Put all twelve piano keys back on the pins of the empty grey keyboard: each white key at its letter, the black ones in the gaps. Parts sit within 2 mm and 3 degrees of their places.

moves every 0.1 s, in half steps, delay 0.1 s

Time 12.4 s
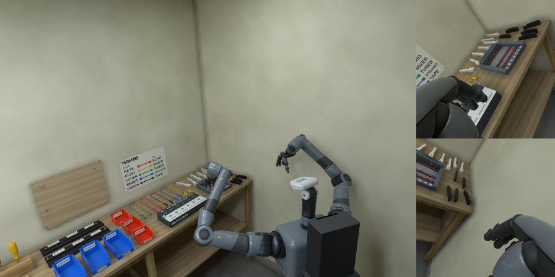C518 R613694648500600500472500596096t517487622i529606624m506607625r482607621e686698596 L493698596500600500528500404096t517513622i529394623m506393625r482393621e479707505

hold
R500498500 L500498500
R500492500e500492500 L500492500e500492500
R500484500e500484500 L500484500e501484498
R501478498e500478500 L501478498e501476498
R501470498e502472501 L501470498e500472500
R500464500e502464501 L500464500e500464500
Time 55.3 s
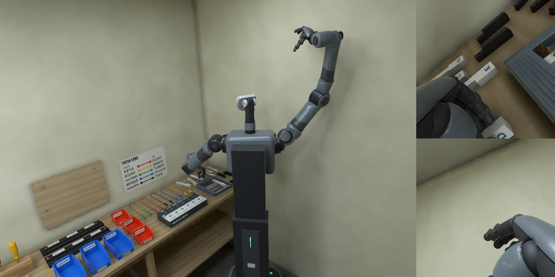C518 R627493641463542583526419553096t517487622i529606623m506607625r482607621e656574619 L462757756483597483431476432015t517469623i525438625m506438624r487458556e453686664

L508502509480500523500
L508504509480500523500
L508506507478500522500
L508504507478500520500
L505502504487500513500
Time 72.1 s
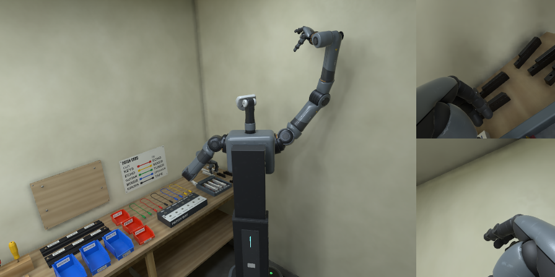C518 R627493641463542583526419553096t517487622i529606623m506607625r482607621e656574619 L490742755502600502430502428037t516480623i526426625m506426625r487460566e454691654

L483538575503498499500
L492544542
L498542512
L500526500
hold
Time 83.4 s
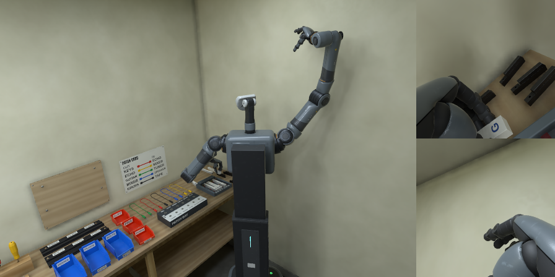C518 R627493641463542583526419553096t517487622i529606623m506607625r482607621e656574619 L502737734501600503427503432016t516472623i525439625m506439624r486457556e452690631

L515516399
L513530411500500500500
L507538443
L503540473
L501528492
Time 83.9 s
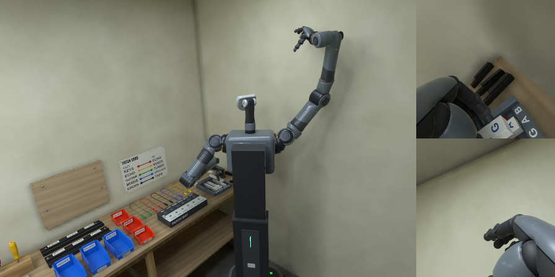C518 R627493640463542583526419553096t517487622i529606623m506607625r482607621e656574619 L505743712501600503427503431016t516472623i525439625m506439624r486457556e454686613

hold
hold
hold
hold
hold
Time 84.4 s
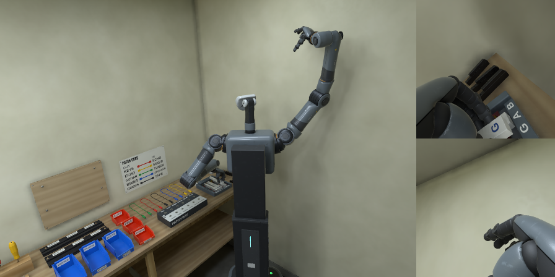C518 R627493641463542583526419553096t517487622i529606623m506607625r482607621e656574619 L505745711501600503427503431016t516472623i525439625m506439624r486457556e454686613

L500498500
hold
L500498500
hold
hold
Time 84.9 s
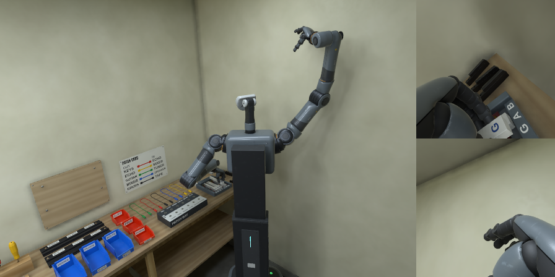C518 R627493641463542583526419553096t517487622i529606623m506607625r482607621e656574619 L505745711501600503427503431016t516472623i525439625m506439624r486457556e454686613

L500500500
L499504502500498500500
L501508503498496499500
L501512503
L502514501
L500516500
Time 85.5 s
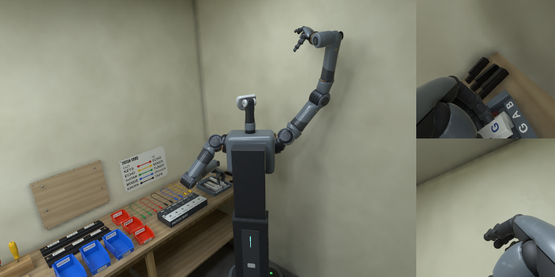C518 R627493641463542583526419553096t517487622i529606623m506607625r482607621e656574619 L505747712502600502428503430016t516472623i525439625m506439624r486457556e455687613

L498516499
L500512500
hold
hold
hold
Lt502485496i499508498m500506498
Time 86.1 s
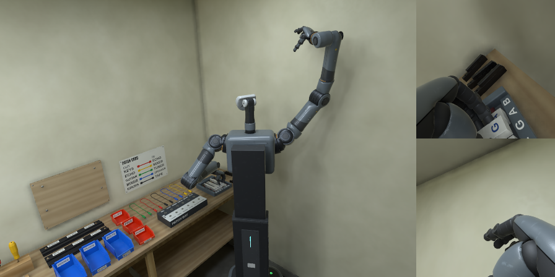C518 R627493641463542583526419553096t517487622i529606623m506607625r482607621e656574619 L505750712502600502428503430016t516472623i525439625m506439624r486457556e456688613

L500498500t500501500i500501500m500501500
L500496500i500499500m500499500
L500494500t500501500i500499500m500498500
L500480500t500501500i500498500
L498464506t500502500i500497500m500497500
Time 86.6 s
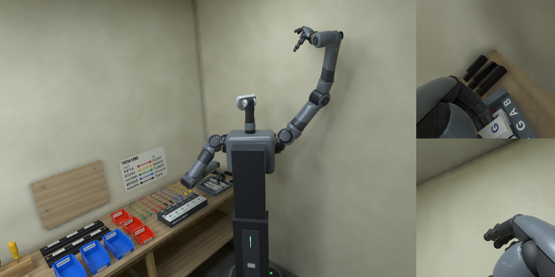C518 R627493641463542583526419553096t517487622i529606623m506607625r482607621e656574619 L505748712502600502428503430021t516474624i525437625m506436625r486457556e455688613

L487464538t500508500i501489500m500492500r500502504e489506534
L477474575m500491500r500501505e487516570
L472486596498500499500t501504500r500501505e487518589
L469496604r500501506
L469498606
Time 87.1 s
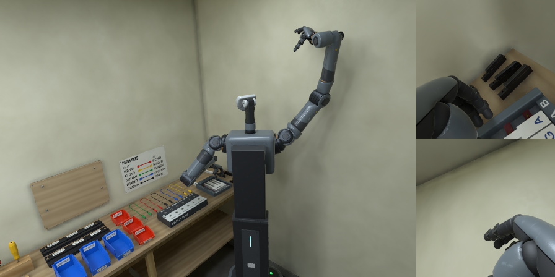C518 R627493641463542583526419553096t517487622i529606623m506607625r482607621e656574619 L500742728502600501428502430038t517481624i526427625m506427625r487458561e452690625

L470498602r500501504
L471498600
L471500600
L468500601r500500501
L468500601502500501500
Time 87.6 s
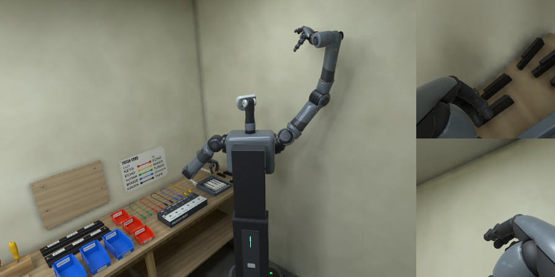C518 R627493641463542583526419553096t517487622i529606623m506607625r482607621e656574619 L491742759502600501429502430038t517481624i526426625m506427625r487459566e454690656

L470502602
L471508600
L473522592
L478538579
L486546548
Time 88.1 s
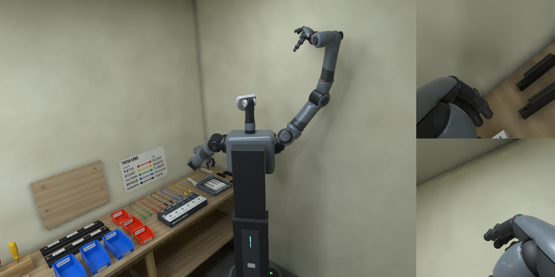C518 R627493641463542583526419553096t517487622i529606623m506607625r482607621e656574619 L483746785502600501428503430038t517481624i526426625m506427625r487459567e464685682

L495544515
L498528499
hold
hold
hold
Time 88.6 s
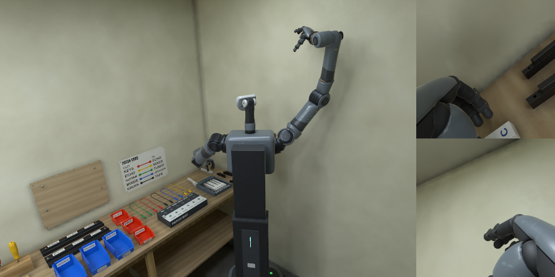C518 R627493641463542583526419553096t517487622i529606623m506607625r482607621e656574619 L482752787502600502429503430038t517481624i526426625m506427625r487459567e467685685

L500516500t500497500i500504500m500503500
L500528500t500495500i499507500m500506500
L500528500
L500522500t500496500i499507500m500506500
L501512498t500496500i499507500m500506500
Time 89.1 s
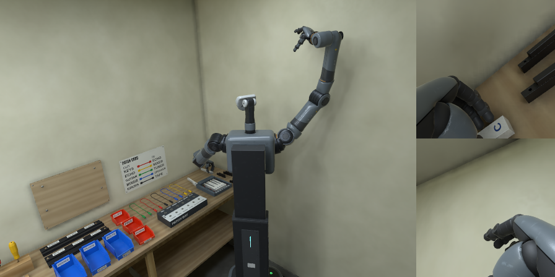C518 R627493641463542583526419553096t517487622i529606623m506607625r482607621e656574619 L482758787502600502429503430026t517476624i525433625m506433625r487459567e470686686

Lt500496500i499507500m500506500
Lt500496500i499507499m500506499
Lt500499500i500503499m500501499
Lt501489497i500506498m500505498r500500499
L500496500t502477493i499510496m500509496r500500497
